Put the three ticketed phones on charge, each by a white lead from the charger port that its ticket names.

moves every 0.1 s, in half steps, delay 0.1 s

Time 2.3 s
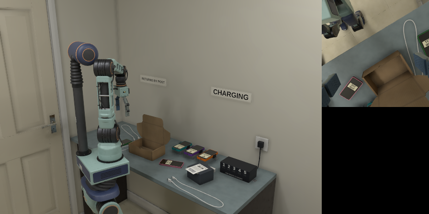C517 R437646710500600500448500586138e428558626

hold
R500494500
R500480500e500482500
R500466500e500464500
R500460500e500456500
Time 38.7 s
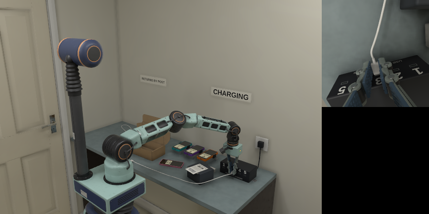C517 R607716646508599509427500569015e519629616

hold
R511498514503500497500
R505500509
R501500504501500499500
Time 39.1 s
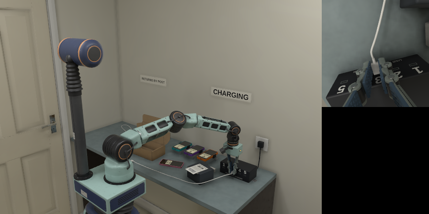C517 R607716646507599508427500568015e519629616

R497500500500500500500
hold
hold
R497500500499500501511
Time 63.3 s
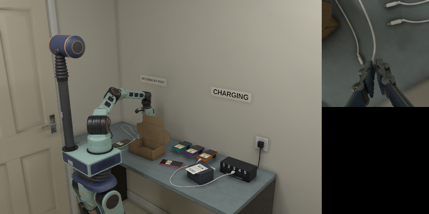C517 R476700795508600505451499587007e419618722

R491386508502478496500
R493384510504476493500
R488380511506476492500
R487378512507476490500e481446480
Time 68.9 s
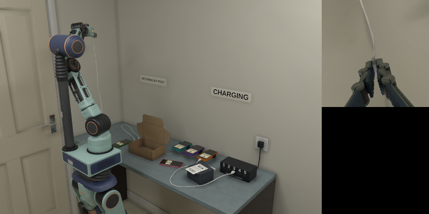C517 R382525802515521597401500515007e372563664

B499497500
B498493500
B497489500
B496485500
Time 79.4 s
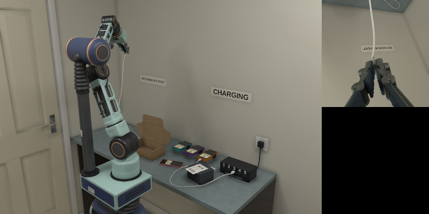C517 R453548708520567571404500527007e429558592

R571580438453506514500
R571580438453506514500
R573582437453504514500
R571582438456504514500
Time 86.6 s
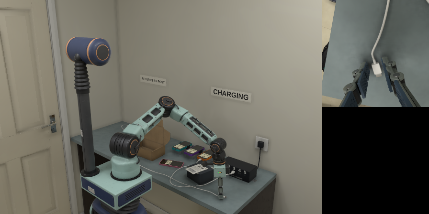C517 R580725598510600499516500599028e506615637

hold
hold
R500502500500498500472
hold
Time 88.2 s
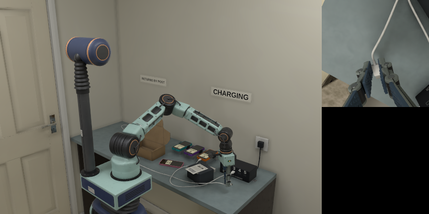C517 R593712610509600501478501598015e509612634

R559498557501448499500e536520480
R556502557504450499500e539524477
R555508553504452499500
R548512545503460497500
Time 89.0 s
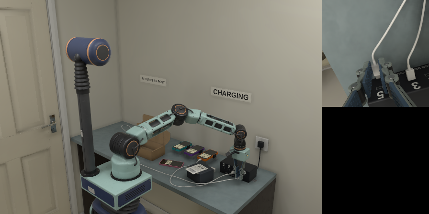C517 R613716629507599507428500569015e523623624

R503502503501498499500
hold
hold
hold
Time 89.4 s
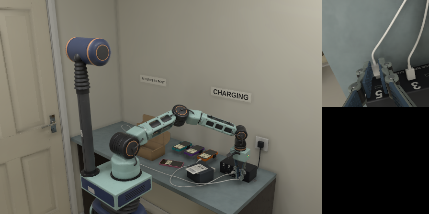C517 R613716629508599508427500568015e524623624

R513500502
R522498506
R521500508
R514502509
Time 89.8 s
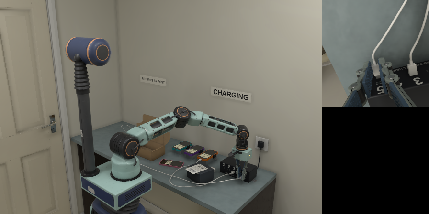C517 R616716630507599507427500568015e526625622

R510500510
R508500509
R507500507
R507500507
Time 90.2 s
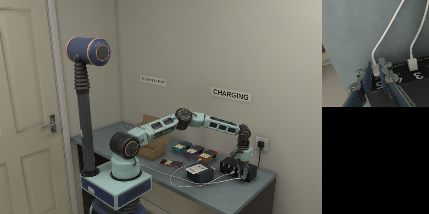C517 R618716632507599507427500568015e528627620

R508500509501500499500
R511500512503500497500
R514500515504500496500
R516500517
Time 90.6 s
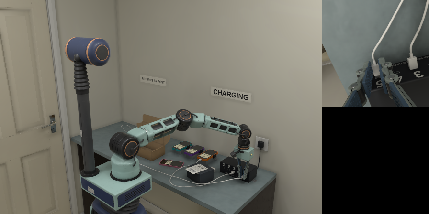C517 R618716632507599508427500568015e529628619

R518500519506500495500
R518500519
hold
R516498520
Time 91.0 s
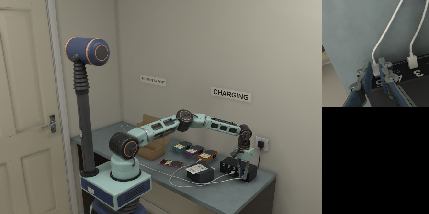C517 R619716632507599508427499568015e529629618

hold
hold
R516498520
R518498522
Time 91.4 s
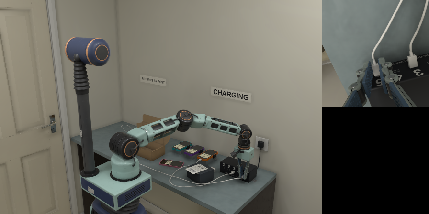C517 R619716633507599508427500569015e529629618

R518498522
R519498523507500493500
hold
hold
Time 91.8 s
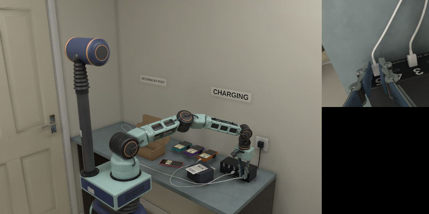C517 R619716633507599509427499569015e530629618

R512498516503500494500
R507500510
R501500504501498499500
R497500500500500500500
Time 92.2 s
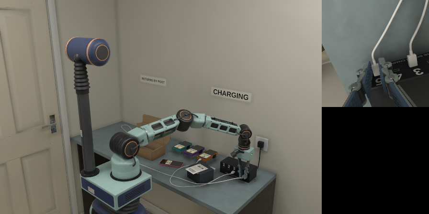C517 R619716633508599508427500568015e529628619

hold
R497500500
hold
hold
R499500499499498501511
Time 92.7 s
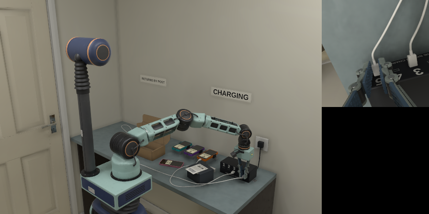C517 R619716633508599508427500569015e529628619

R500500500
R500500500500500500500
R499494501e494502508
R490470507500496500500
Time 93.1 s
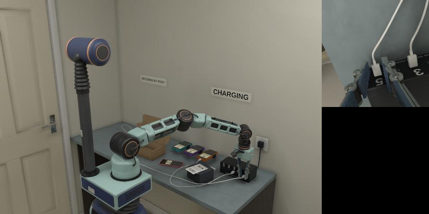C517 R619716633507599508427500568026e529628619

R477448511500490500500
R454446518500488500500
R427458530500486500500
R407470538499482499500
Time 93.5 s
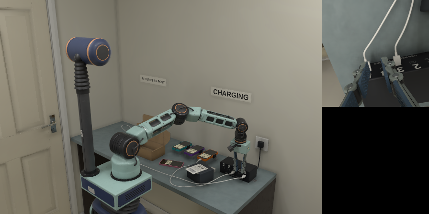C517 R609706637507599510421500562026e519617627

R397474542499478499500e409442555
R391472545499474501500e408446545
R393470546499470501500e411444531
R391476545500466500500e414448523
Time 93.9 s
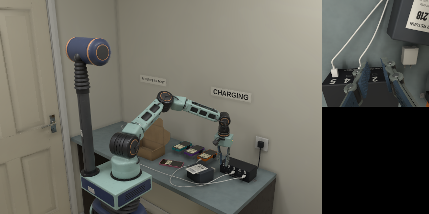C517 R589701646506599511413500548026e504607635

R388486548500464500500e415454517
R385494548499464501500e418458512
R384498549500464503500e419462507
R387504546501466501500e423468503
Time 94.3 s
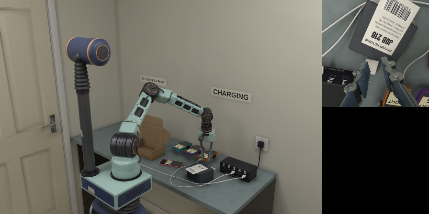C517 R564698656504599512403501524026e484595639

R385510548501464501500e425472499
R393522543499466501500e436484500
R393532543499466501500e441490501
R394530545501468501500e442492500
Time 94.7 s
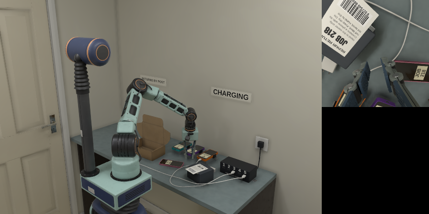C517 R537703668500599513400501494026e465589640

R391522545501468501500e444490495
R388514545501466501500e442488491
R387506546501464501500e442488488
R383504547501464501500e441488487
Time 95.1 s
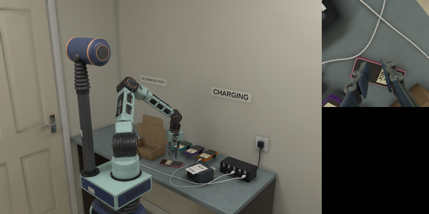C517 R513706678496599514405500469026e452587638

R381502549501464501500e444492487
R385502548501464501500e448496489
R384502549501464501500e449500487
R383502547501466501500e452504490
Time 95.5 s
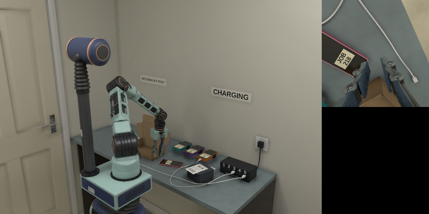C517 R487707688492599513417500444026e439586635

R387504546501468501500e456508492
R397508542500474503500e461512496
R410512536500480503500e466516499
R428514529501486501500
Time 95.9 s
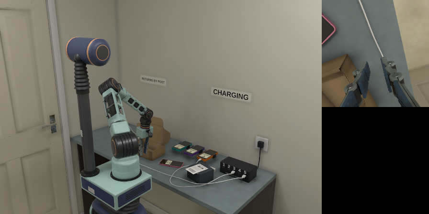C517 R465708698489599511430500429026e430588634

R446512521501492501500
R471506510500496500500
R491502503
hold
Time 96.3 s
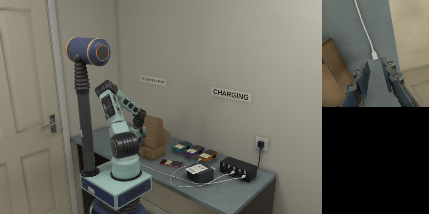C517 R458710701489599510433500426026e427590634

hold
R501522501493502493500
R501546504486504485500
R498556504485502484500
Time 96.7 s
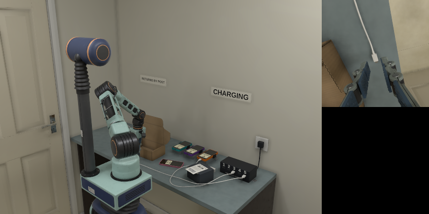C517 R458715701494600505432500427026e424596637

R500552503488502487500e471560519
R501544499492502491500
R501536501497502494500
R500524500
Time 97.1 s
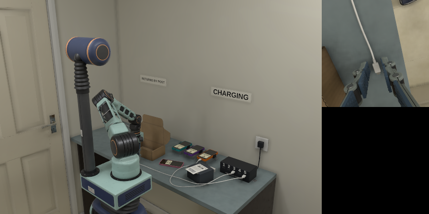C517 R458724702501600498431500428026e420606640

R500514500500500500500
hold
R500502500
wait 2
R500502500500500500474
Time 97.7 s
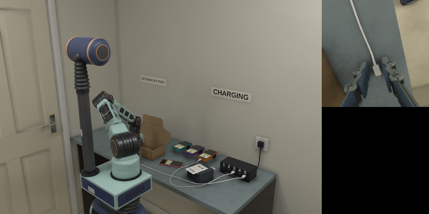C517 R458726702501600499431500428026e420607641

hold
hold
hold
hold
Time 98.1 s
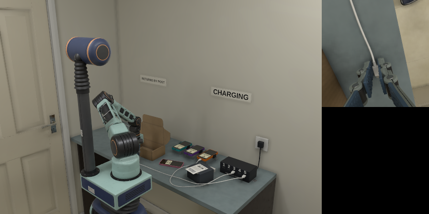C517 R458726702501600499431500428012e420607641

hold
R506486497500504500500
R514460489500510500500
R529444475501518501500e503458480
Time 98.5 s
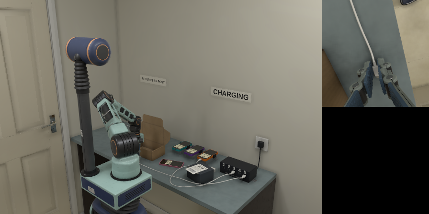C517 R459722701501600499428500430011e421604640

R546442462501526501500e508452479
R562456452501532501500e517456484
R577470447503542503500e524462491
R582486450504550502500
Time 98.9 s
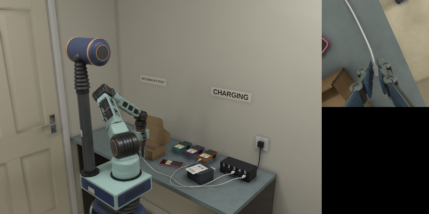C517 R472713690499600501413500450011e424594636

R586494463504554502500
R588500480503554500500
R595500499503556500500e542520527
R597502513506556500500e543530531
